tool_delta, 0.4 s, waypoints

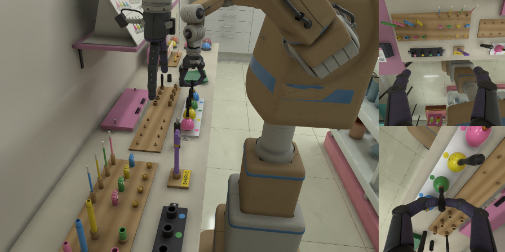R 28 549 1233, 0 100 0, -90 0 -43, 8, tips 0 -13 129, 0 12 130. L -60 268 639, 0 100 0, 10 0 99, 126, tips 0 75 146, 0 -74 147. Base. Camera 677, 2 52 85, 100 -3 0

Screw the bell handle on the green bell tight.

R499499500500500589492t500508495i500487493 L500500500 B500500500
